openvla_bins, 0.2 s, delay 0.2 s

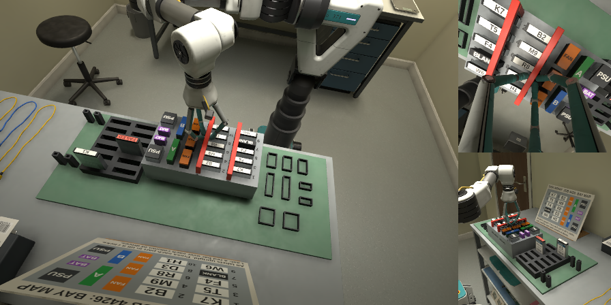R -74 -51 721, -2 57 82, -98 -17 10, 13, tips 0 -21 199, 8 5 197, -6 4 196. Base. Camera 1538, 10 -55 -83

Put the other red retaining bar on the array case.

130 128 124 129 125 130 0 128 140 124 114 120 122 144 120 122 128 128 128
